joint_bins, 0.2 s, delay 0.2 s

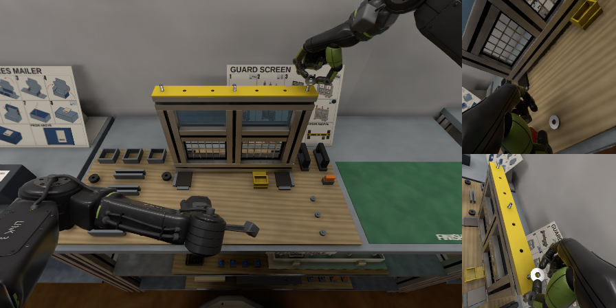R joints 96 45 -75 82 96 -73 -7, 572 -195 354, 0 0 -100, 71 71 0, 10, tips 17 29 107, 18 64 108, 6 44 67, -10 41 60, -21 40 55. L joints 60 25 -100 124 21 -111 98, 349 91 49, -2 26 -97, -100 -10 0, 21, tips 17 -21 106, 17 -72 108, 6 -43 75, -10 -40 66, -21 -39 60. Torso joints 459. Base. Head 0 49. Camera 102 -1 625, 66 0 -75, 0 -100 0

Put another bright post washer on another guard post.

128 128 128 128 128 128 128 0 128 128 128 128 128 128 128 128 128 128 128 128 128 128 128 124 128 123 122 122 134 129 56 128 128 128 128 128 128 128 128 128 128 128 128 128 128 128 129 128 128 128 128 128
